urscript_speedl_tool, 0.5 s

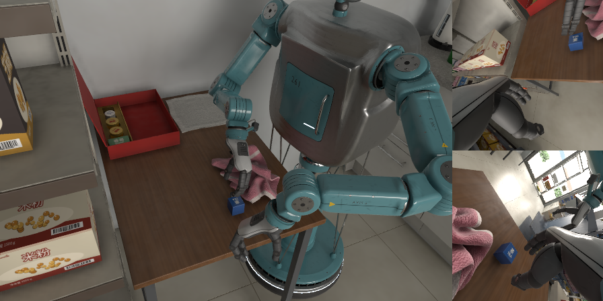R 45 736 743, -32 94 -12, 37 1 -93, 58, tips 15 10 125, 22 83 125, 4 83 125. L 104 695 476, 19 97 -17, 94 -23 -23, 56, tips 15 -11 124, 21 -82 126, 4 -82 126. Base. Camera 827, 3 63 77, 100 -4 0

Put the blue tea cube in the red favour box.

speedl(in_tool([0.028, 0.032, 0.018, 0.00, 0.00, 0.00]), a=5) # right
rq_move(102) # right
set_thumb([0.000, 0.000, 0.000]) # right
set_index([0.000, 0.000, 0.000]) # right
set_middle([0.000, 0.000, 0.000]) # right
speedl(in_tool([0.000, 0.000, 0.000, 0.00, 0.00, 0.00]), a=5) # left
rq_move(105) # left
set_thumb([0.000, 0.000, 0.000]) # left
set_index([0.000, 0.000, 0.000]) # left
set_middle([0.000, 0.000, 0.000]) # left
set_base([0.000, 0.000, 0.000])
